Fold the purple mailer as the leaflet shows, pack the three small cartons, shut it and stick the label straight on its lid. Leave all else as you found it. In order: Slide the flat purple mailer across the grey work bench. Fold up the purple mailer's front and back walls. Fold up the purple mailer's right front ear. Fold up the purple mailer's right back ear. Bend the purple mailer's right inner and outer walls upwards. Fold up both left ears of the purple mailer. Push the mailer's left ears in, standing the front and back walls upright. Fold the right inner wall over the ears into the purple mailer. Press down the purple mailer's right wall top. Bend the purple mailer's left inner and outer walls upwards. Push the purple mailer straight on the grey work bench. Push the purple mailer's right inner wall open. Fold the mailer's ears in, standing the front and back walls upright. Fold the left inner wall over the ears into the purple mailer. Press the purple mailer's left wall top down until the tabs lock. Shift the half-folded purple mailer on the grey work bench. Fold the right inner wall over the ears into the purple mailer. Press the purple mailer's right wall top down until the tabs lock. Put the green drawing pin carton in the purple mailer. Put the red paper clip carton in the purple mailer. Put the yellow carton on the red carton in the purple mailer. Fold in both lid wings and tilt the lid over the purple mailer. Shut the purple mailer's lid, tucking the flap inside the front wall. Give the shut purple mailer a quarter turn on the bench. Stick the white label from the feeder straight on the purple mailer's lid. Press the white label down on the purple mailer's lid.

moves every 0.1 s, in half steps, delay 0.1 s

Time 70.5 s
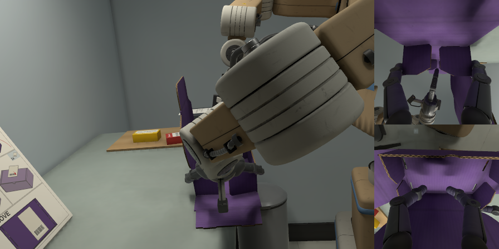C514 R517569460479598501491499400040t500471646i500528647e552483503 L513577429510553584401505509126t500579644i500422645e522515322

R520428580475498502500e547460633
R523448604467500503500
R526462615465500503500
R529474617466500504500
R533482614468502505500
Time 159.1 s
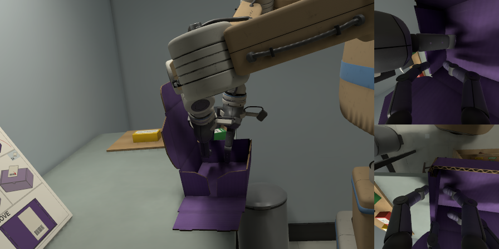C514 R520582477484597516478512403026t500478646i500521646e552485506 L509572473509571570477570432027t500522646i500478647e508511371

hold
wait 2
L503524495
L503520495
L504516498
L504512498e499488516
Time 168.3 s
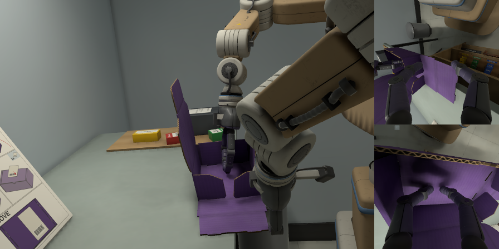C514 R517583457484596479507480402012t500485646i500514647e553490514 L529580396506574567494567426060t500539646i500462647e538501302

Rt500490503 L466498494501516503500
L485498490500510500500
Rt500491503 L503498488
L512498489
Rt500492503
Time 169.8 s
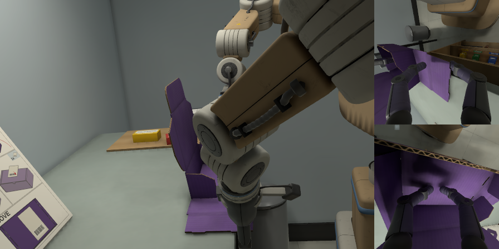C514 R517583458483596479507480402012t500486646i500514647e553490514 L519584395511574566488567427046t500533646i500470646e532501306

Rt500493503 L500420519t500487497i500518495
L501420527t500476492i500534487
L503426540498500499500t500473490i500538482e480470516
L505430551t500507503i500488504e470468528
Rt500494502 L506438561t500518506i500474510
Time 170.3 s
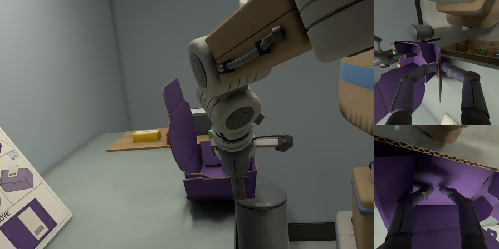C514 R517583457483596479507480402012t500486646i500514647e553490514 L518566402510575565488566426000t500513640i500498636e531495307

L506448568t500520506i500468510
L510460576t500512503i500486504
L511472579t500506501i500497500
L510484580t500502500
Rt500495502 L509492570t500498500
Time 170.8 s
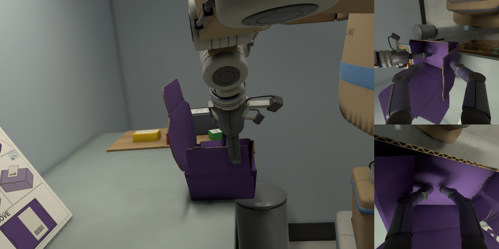C514 R517583457483596479507480402012t500485646i500514647e553490514 L520555420510575565488566426050t500537648i500470647e520489320

L503498507t500496500i500501500e498500503
L494502432t500495499e542504432
L489512392t500494499e566514402
L488522387t500495499e575518410
L483520391498498503500t500496499
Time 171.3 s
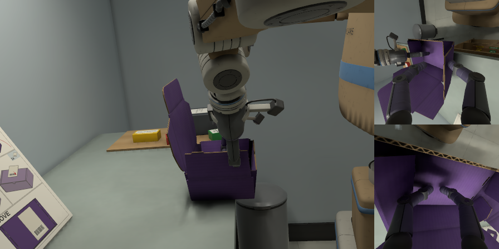C514 R517583457483596480507481402012t500485646i500514647e553490513 L519557411510575566488567426043t500531647i500472647e523489316

L480508396495494508500
L477492411489488517500
L474488426485484523500
L465514437481488521500
L461548446481494511500
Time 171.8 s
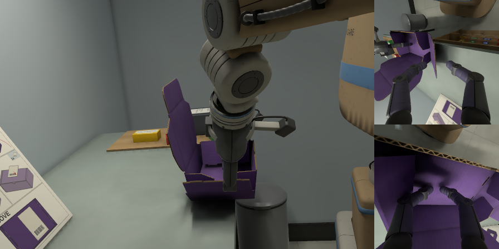C514 R517583457483596479507480402012t500485646i500514647e553490514 L512558388495579561487560421040t500528646i500472647e542493299

L472568470485498505500
L487568494
L497552508
L502538508
L502520504
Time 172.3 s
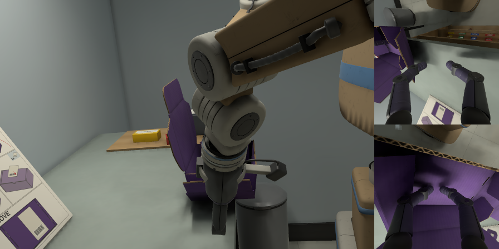C514 R517583457484596480507480402012t500486646i500514647e553490514 L506574383492584554486553416040t500528646i500472647e539495301

L503510502
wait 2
Rt500496502
hold
R506506502498502499500
R502498501498514499500
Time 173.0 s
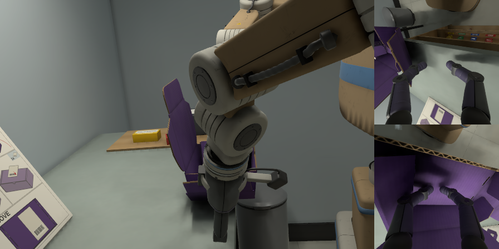C514 R517583457484596480507481402012t500486646i500514647e553490514 L506577383491584554487553416040t500528646i500472647e538496302

R498486503497528501500t500495502
R495468504497532501500 L502496501
R495450504497526501500t500499500e503468499
R498430506497514501500t500501499
R505418515494504501500t500498498i500506500
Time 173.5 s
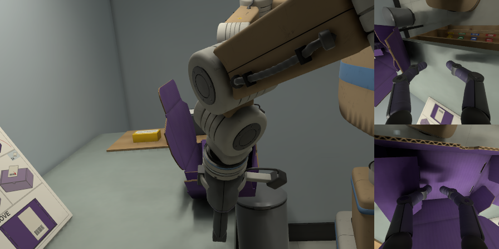C514 R516577458480596482488479403016t500482648i500514647e554487514 L506576383491584554487553416040t500528646i500472647e538496302

R511422531490492505500t500486499i500517500
R513434546486480510500t500473499i500529500
R513458556486462517500t500464499i500536500
R512482558489450521500t500471499i500531499
R512498558491446525500i500520499
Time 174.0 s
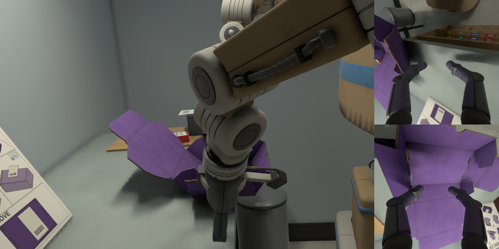C514 R517560466476593471502471404063t500458646i500538647e562478530 L506576383491584554487553416040t500528646i500472647e538496302

R512502558490444527500t500492500i500509499
R513504554490444527500e557522566
R510508550489444528500
R507512540489446531500
R506520535486448532500
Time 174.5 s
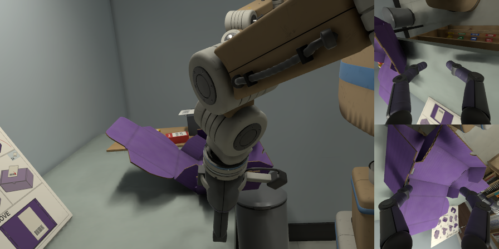C514 R520561479474583451553469421101t500440646i500558646e576484550 L506577383491584554487553416040t500528646i500472647e539496301

R504526527485450533500
R504530519483452534500
R502532511481452536500t500501499
R502536508480454535500
R501532506482460531500
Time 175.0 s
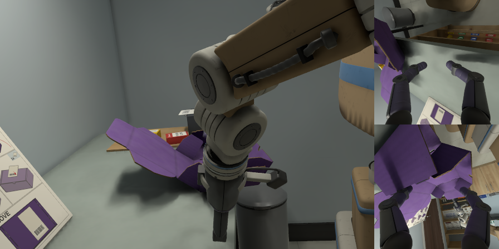C514 R520568485479568429588482457101t500441646i500558646e583494556 L506576383491584554487553416040t500528646i500472647e539496301

R502526504485468526500
R502518501490478520500
R502512501491484513500t500500501
R503506499
R502502501498496503500
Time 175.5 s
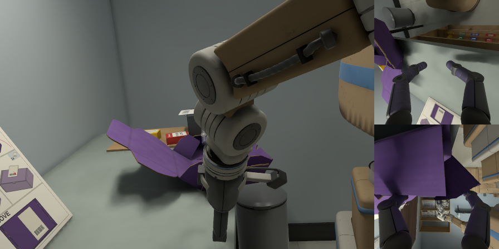C514 R520574486487554417599499484100t500441645i500558646e580503553 L506576383491584554487552416040t500528646i500472647e539496301

hold
hold
R503498499
hold
Rt500494500i500506500
Rt500483499i500518499
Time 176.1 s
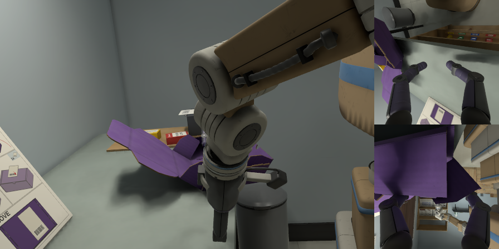C514 R520574485488553416599500485100t500441646i500558646e580503553 L506576383491584554487553416040t500528646i500472647e539496301

Rt500468489i500529492
Rt500459476i500540481
Rt500465472i500538475
Rt500480480i500520486
Rt500496495i500505496
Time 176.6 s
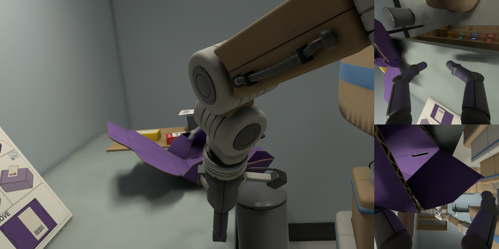C514 R520574485488553416599500485126t500400627i500603628e580503553 L506576383491584554487553416040t500528646i500472647e539496301

Ri500497502
Rt500498499
R502494501t500498499 L502494501t500495500i500505500
R502478501 L499478502t500492498i500512497
R503462499t500500499 L495460504t500496500i500504500
R503452499 L494452506t500491498i500514496
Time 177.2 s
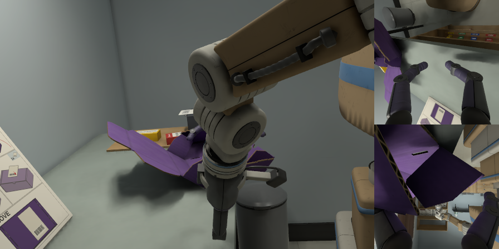C514 R520573485488553416599500485126t500398626i500601630e580502553 L506575383491584554487553416032t500525646i500476646e539496301

R504452501 L493452510t500482494i500525490
R501454503502498501500 L498456518498498499500t500502501i500497501
R496460502504496501500t500506506i500493504e492466495 L500460526496494499500e475476520
R494468501509494501500t500512511i500487508 L501466539494492498500
R493474503512492500500t500512511i500487509 L506470549492490497500
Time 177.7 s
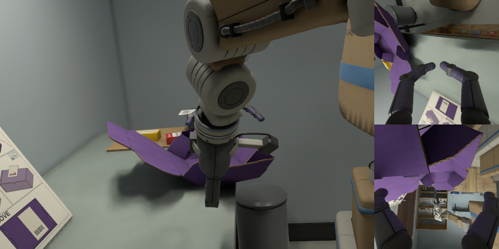C514 R520562486488555417599501486126t500401627i500600630e581495555 L505564387490584553488552415017t500519645i500485644e537492303

R492480505514492500500t500512509i500488508 L509476556493490496500
R492484502514492500500t500513509i500487509 L511480557493488496500
R492486502516492501500t500513508i500486508 L512484558492488497500
R491486503516492501500t500511505i500487506 L513484561492488497500
R491488503516492501500t500510502i500487503 L511486560492488497500
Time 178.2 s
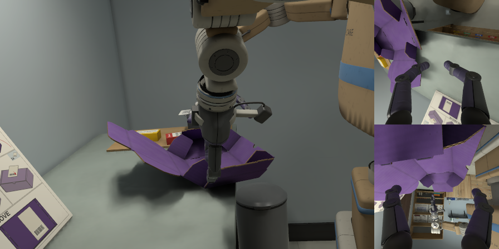C514 R517558486493564424600502493126t500421644i500580643e577487551 L506559400488588546498546411030t500524646i500477646e523485316

R489490502516492501500t500507501i500489502 L511486560491486496500
R492492502516492501500t500504500i500494500 L512488558491488496500
R492490502516492501500t500503500i500495500 L511488557492488497500e471468588
R493492500516492501500 L509488559492488497500e477468590
R491492499516492501500t500503500 L508488558491490496500e484470590
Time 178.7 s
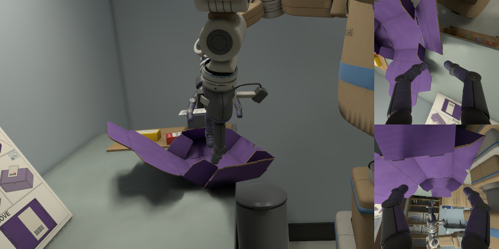C514 R514556488498574433600503501117t500432646i500565647e572480544 L508556416486592537510538408030t500524646i500477646e512477338

R491494499516492501500t500503500i500499500 L507490559492490495500
R492496497516492501500t500502501i500495501 L504492560492492495500
R493496496518492502500t500509502i500483502 L501494558489492495500
R493498493518492502500t500502501i500495501 L498494558489494495500
R494500491519492500500t500500499i500504499 L493496558489496495500
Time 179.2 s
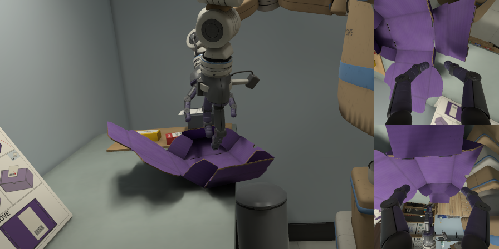C514 R511555487502584446599504510099t500439648i500555648e566473534 L509555432488596526520528406030t500524646i500477646e510470366

R496502488517492499500 L491500558489498495500
R497504483518490502500 L486502558487498494500
R497506486518492502500e479500460 L486504555487500494500
R497508486518492502500 L484506554487500494500
R498514484516492501500 L482512553489500495500
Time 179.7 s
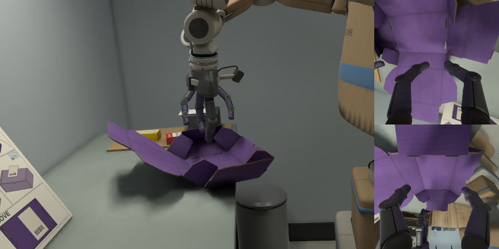C514 R510557485505591458599502517109t500437646i500562647e562471526 L505555446493599516523517404030t500524646i500477646e513471383

R498520484516492501500 L483522548491500496500
R499526487514494500500e480520465 L487530539492500497500
R499532490 L490542527
R502538494503498499500 L494550513498500499500
R501534498 L495548504
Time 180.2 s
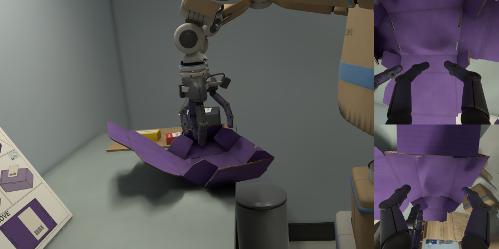C514 R509563483507595470597500523109t500437646i500562647e557474518 L502562457498600507523507403030t500524646i500477646e521477403

R503528499 L497538501
R504520498 L499526497
R504512498 L502518497
R503506499 L501510498
hold
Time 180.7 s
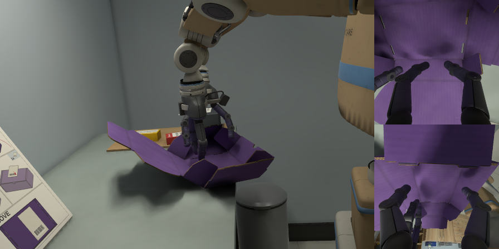C514 R509571483507595470597500523109t500437646i500562647e556479517 L500572458499600507523507403030t500524646i500477646e521484405

L504500498
hold
hold
hold
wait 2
R502496497 L502496494
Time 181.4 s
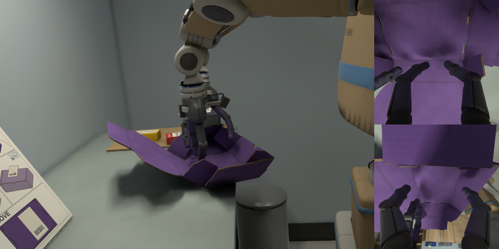C514 R509571483507595470597500523109t500437646i500562647e556479518 L500573458498600507523507403030t500524646i500477646e521485405

L503496492
hold
R504498498 L502498497
hold
hold
R504516498 L503512492
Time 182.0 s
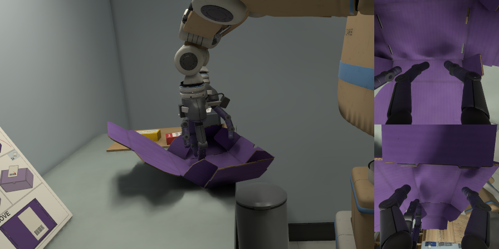C514 R509571482507595470597500523109t500437646i500562647e556479517 L500573458498600507523507403030t500524646i500477646e520484404

R504538498e491540496 L502530487
R503546499e489546495 L499538483500502500500
R503540499e493538493 L499532483
R503528495502502501500 L499522480502502501500
R505520492502506501500 L498516475502504501500
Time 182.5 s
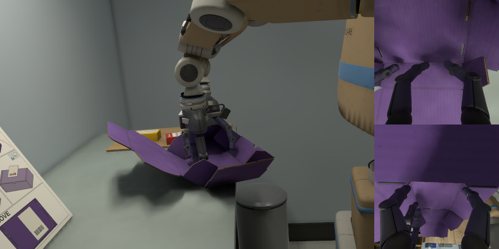C514 R509580482507595470597500523109t500437646i500562647e555486517 L500580455499600507522507403030t500524646i500477646e518488403

R509508482501510503500 L496506473500510500500e491496485
R514502471499516502500 L495502471500516500500
R519498464500520500500 L497498472500520500500
R520498463500522500500i500501500 L496498469500520500500
R517498463500520500500 L497496472500520500500
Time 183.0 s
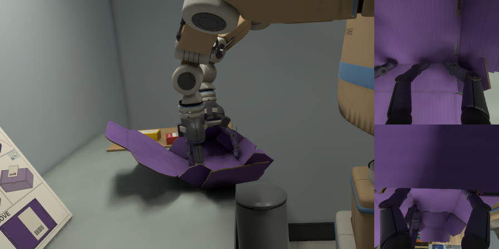C514 R511583477504595469599500512109t500437646i500562647e555488519 L499583449499600507512507401030t500523646i500477646e515488397

R517496463500520500500 L497496472500520500500
R519496464500518500500 L498498475500520500500
R519498464500518500500 L498498475500520500500
R516498468500516500500 L498498477500516500500
R514498471500516500500 L500498481500514500500
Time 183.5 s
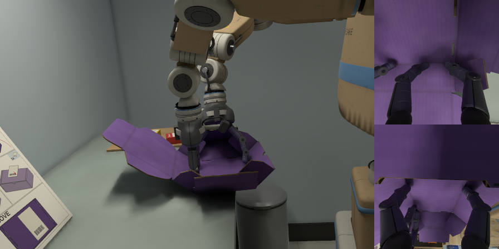C514 R515583468498595470600500495110t500437646i500563647e555489520 L497583442500600507494507400030t500523646i500477646e512486391

R510498478499512502500 L500498486500510500500
R507498486499508502500 L502496489500508500500
R505498492 L502496494
R505498496500502500500 L502498497
L502498497
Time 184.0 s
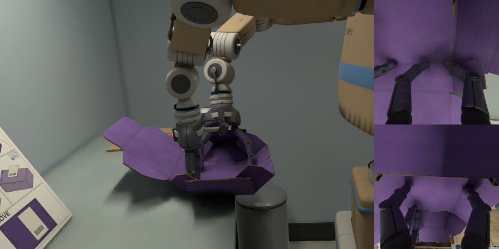C514 R517583463495595470599501486110t500437646i500563647e555490519 L497582439501600507486507401030t500523646i500477646e511485388

hold
hold
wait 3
L502498501
hold
hold
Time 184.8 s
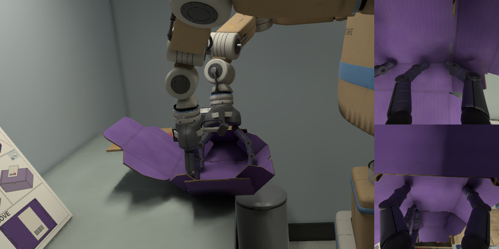C514 R517583463495595470599500485110t500437646i500563647e555490519 L497583439501600507486507401030t500524646i500477646e511485388

L504496505
L506496509500502500500
R503496499 L507496512
L507496512
L505496510
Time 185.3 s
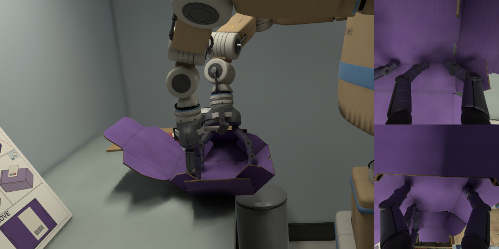C514 R517583463495595470599500485110t500437646i500563647e555490519 L498582441501600507485507401030t500524646i500477646e512485390

Rt500506500i500494500 L505496510
Rt500512500i500488500 L508494510
R502494501i500488500 L509494508
R502492501503500499500t500508500i500488500 L508494505
Rt500504500i500488500 L509496504
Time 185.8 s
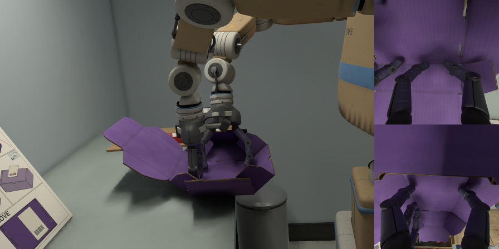C514 R517582463495595470599500485088t500447646i500552647e555490519 L499582444501600507485507401030t500524646i500477646e513485392

R502494501503500499500t500504500i500488500 L509496501
R503494502t500505500i500488500 L509496501
R502492504503500499500t500508500i500488500 L509496501
Rt500509500i500488500 L510496499
R502494501503500499500t500508500i500488500 L508496498
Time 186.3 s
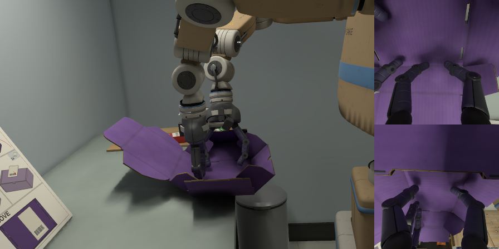C514 R517581464496596472599500485063t500455646i500535647e555488519 L501582444501600507485507401030t500524646i500477646e513485393

R503492502504500501500t500511500i500488500 L508496498
R502492504t500512500i500488500 L508496498
R502492504503500499500t500512500i500489500 L509496497
R502492504503500499500t500512500i500495500 L508496498
R502492501503500499500t500512500i500496500 L510496499
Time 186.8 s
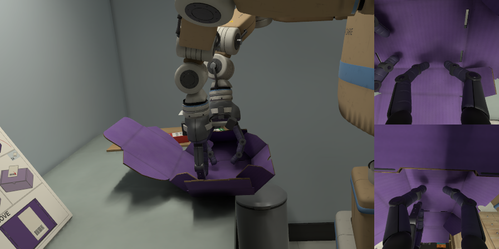C514 R517580465496597474599500485030t500472646i500519647e555487518 L502581444501600507485507401030t500524646i500477646e513484392

R503494502503500499500t500504499i500493498 L510496499
R503494502503500499500t500513495i500477491 L508496498
R503492502503500499500t500505499i500494498 L508496498
R503492502503500499500t500514495i500485493 L509496497
R503492502503500499500t500497502i500508504 L509496497501500503500
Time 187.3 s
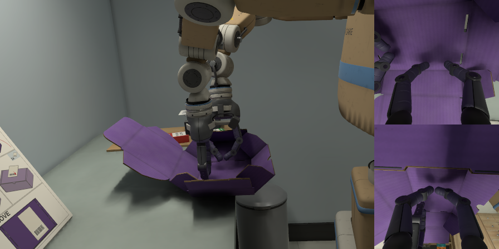C514 R517579466496597477599500485002t500486644i500505642e555486517 L504581444501600507485507401030t500524646i500477646e513484392

R502492504504500501500t500496502i500511504 L510496495
R503490507506500499500t500494503 L513496492502498504500e497494491
R503488509507500500500 L515494488505498503500e495494485
R503486509507500500500 L514494485507500504500e493496478
R503486509507500500500 L514496483506500506500e493496478
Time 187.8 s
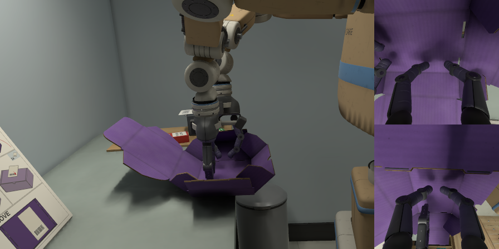C514 R517577468497598481599501485015t500483646i500515646e555484516 L507580442498600510486509401030t500524646i500477646e512483389

R503488509507500497500 L514496483506498506500
R503488509506500499500 L514496483507500507500
R503488509506500499500 L511496483507500507500
R505488510506500499500 L511496483507500507500
R503490509506500499500 L510496485506498506500
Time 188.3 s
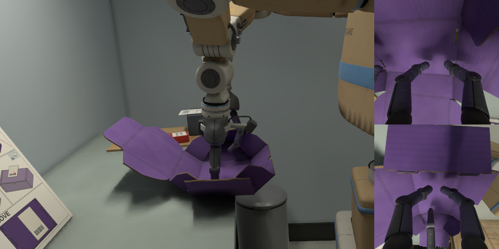C514 R518574470498599486599500485015t500483646i500515646e555481515 L509580438492598516485514402030t500524646i500477646e510481383

R503490507506500499500 L512498486507498504500
R504492505504500501500 L508498491
L506498494502500501500
hold
hold
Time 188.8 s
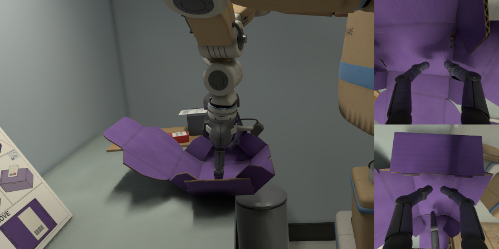C514 R518573472498599490599500485015t500483646i500515646e555479514 L511580436489598519485517403030t500524646i500477646e509481379

hold
R503496509503500499500 L502504497
R504496519504498498500 L502512494
R505496525506498499500 L502518494
R505496525 L502518494
R508496536503500499500
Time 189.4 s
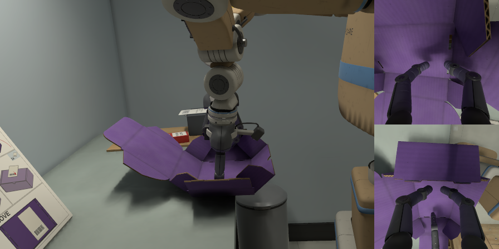C514 R518573475499600492599500486016t500483646i500515646e555478514 L511582435489598519485517403030t500524646i500477646e509483378

R508498546
R509500551
R509500551 Lt500504502
R509500551 Lt500505502
R509502551
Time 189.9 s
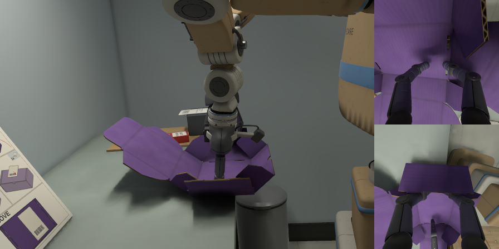C514 R520573486499600493599500486016t500483646i500515646e558478522 L511583434489598518485517402027t500521645i500477646e508484378

R509504551 Lt500506502
R508506546 L503506499
R509510542 Lt500507503
R510516540
R508518539 Lt500507503
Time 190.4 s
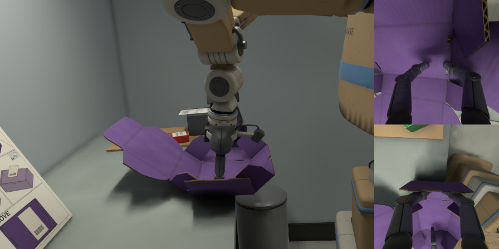C514 R522575499499600493599500486016t500483646i500515646e562478531 L511583435489598519485517402028t500521645i500477646e508484378

R507520533 Lt500508503
R504522527
R503522521t500501501 Lt500509503
R504518512e498508499
R504516505t500500501 Lt500509503
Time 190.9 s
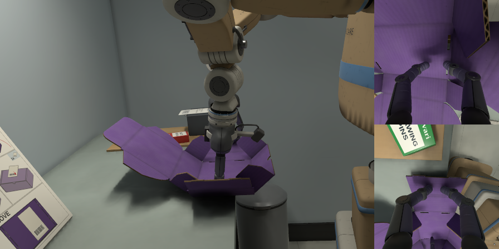C514 R523581507499600493599500486015t500484646i500515646e564482535 L511583435489598518486517402028t500522646i500477646e508484378

R503508499
R501502498 Lt500509503
hold
Rt500499500 Lt500510502
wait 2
R503492499t500499500
R502484501497500501500 L502508497t500510503
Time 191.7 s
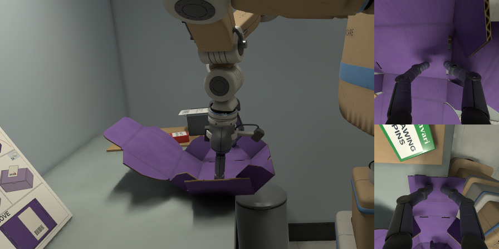C514 R523583508499600493599500486015t500484646i500515646e564483535 L511583435489598519486517402029t500523646i500477646e509484378

R501476496489500502500t500499500 L502502497
R501474491479500503500 L503498499
R500478488471500505500 L503494502
R500480486466500504500 L504490505499500502500
R498484484463500505500 L506490513495498504500
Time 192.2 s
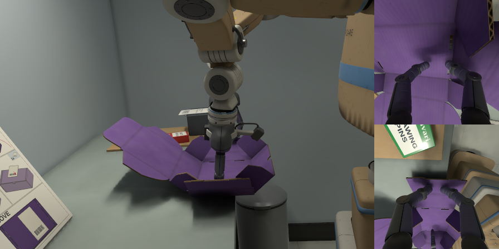C514 R523579506497598480599500486016t500483646i500515646e569482541 L511582436489598519485517403034t500528647i500477646e509483378

R498488482461500505500 L505490525492498505500t500498499
R499494480461500505500 L506492538488500507500t500493498
R495496478461500505500t500501500 L507494545486500510500t500492498
R496498481465500506500 L509496542486500510500e537494579
R498498482471500505500 L509498534488500507500
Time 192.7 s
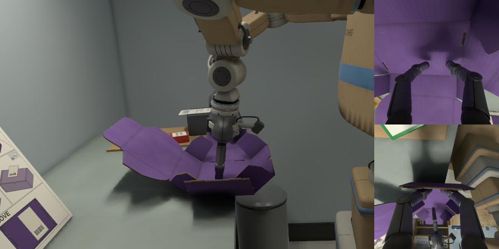C514 R522577501493586449599500486016t500483646i500515646e576489550 L512580443484598510485508401033t500526647i500477646e513482392

R498498484479500503500 L506498523491500506500
R499498487484500502500 L503498517494500506500
R500498493492500502500 L502498508
R502498494494500501500 L502498504
L503498499500500500500
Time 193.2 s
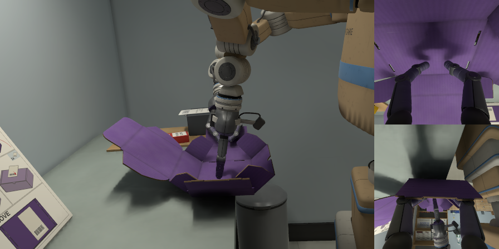C514 R521576498491575435599500486015t500484646i500515646e578495552 L512580449479598503485500401031t500524646i500477646e520482403

hold
R501498498
hold
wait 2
L501498496
hold
